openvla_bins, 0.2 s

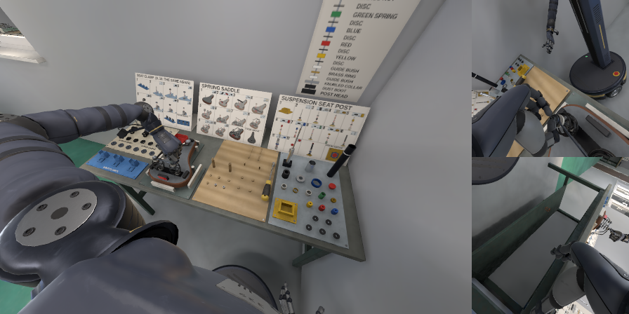R 233 499 551, 52 -41 75, -86 -21 47, 96, tips 15 -12 123, 21 106 124, 4 106 125, -13 107 122, -28 104 102. L -270 19 677, 0 66 75, -79 -46 40, 2, tips 18 -33 107, 19 -56 108, 6 -45 63, -10 -42 56, -22 -42 51. Head 32 49. Camera 1445, 0 -66 -75

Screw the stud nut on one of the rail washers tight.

128 128 128 128 128 128 255 128 128 128 128 128 128 128 128 128 128 128 128 128 128 128 127 127 129 128 72 64 14 128 128 128 128 127 128 128 128 128 128 128 128 128 128 128 128 128
